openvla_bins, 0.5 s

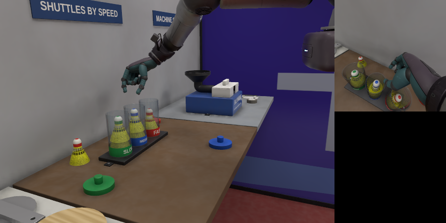R -129 -78 990, -20 97 -13, -93 -15 32, 22, tips 15 21 124, 15 73 125, 6 43 74, -10 40 66, -22 39 60. Base. Camera 1172, -4 -97 -25

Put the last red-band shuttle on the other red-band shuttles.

78 154 86 185 85 109 60 128 128 128 128 128 128 128 128 128 128 128 128 128 128 128 128 128 128
